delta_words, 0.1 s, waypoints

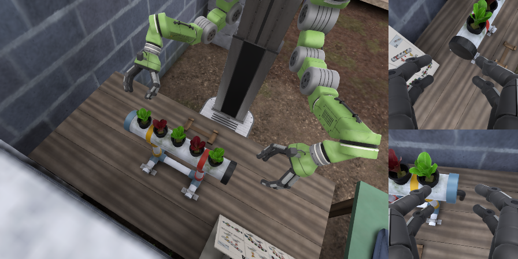R -155 687 538, -29 62 -73, -93 0 36, 65, tips 19 -40 147, 18 41 147, -18 41 147, -18 -41 147. L 278 649 230, -61 79 -1, -2 -1 100, 65, tips 18 41 147, 18 -40 146, -18 -41 146, -18 41 147. Base. Camera 1825, 7 87 49, 100 -8 0

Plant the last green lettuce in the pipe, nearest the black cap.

R left 1 away 1 ccw 1 close 1t500500500i500500500m500500500r500500500 L right 12 up 2 near 6 ccw 1 open 1t500500500i500500500m500499500r500500500 B500499500
